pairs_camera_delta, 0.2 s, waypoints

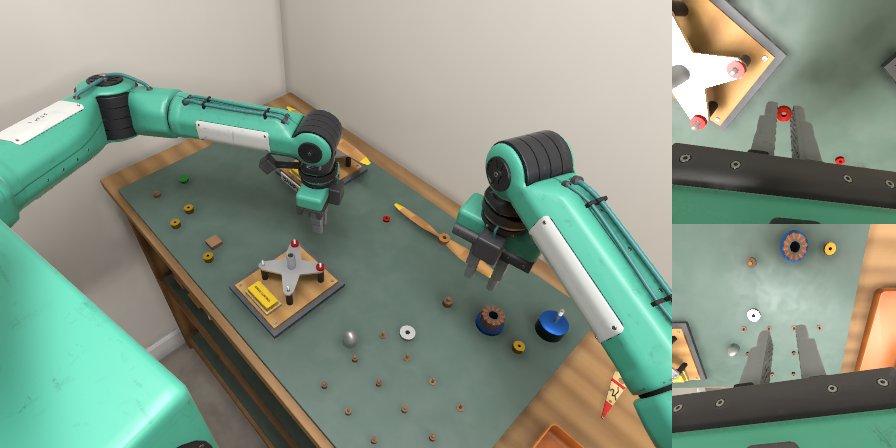R 215 75 682, -2 67 74, 78 47 -41, 25. L -33 -2 916, -1 67 74, 30 -71 64, 15. Base. Camera 769, 1 -67 -74

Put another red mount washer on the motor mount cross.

R: position x=+0 y=+0 z=+0 rotation rx=+0.0 ry=+0.1 rz=-0.1 | L: position x=-33 y=+3 z=-40 rotation rx=-0.3 ry=-0.2 rz=+0.2 grip=-14 | base forward=+0 left=+0 turn_left=+0.0
